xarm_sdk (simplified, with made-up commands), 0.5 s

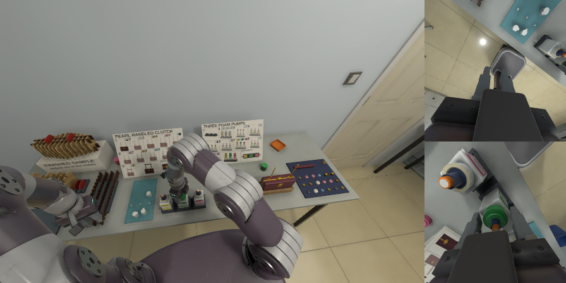R 405 53 129, 1 1 -100, -84 54 0, 60. L 305 364 300, 0 -1 -100, 31 -95 0, 22. Base. Camera 20 -17 919, 67 -17 -72, -24 -97 0
right.set_servo_cartesian([405.4, 53.0, 129.1, -179.9, 0.4, -122.9])
right.set_gripper_position(542)
left.set_servo_cartesian([305.1, 363.5, 299.9, 179.8, 0.2, 17.9])
left.set_gripper_position(199)
base.move(0.0, 0.0, 0.0)

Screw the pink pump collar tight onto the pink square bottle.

right.set_servo_cartesian([405.6, 52.3, 148.5, -179.9, 0.4, -122.9])
base.move(0.2, 0.1, 0.0)
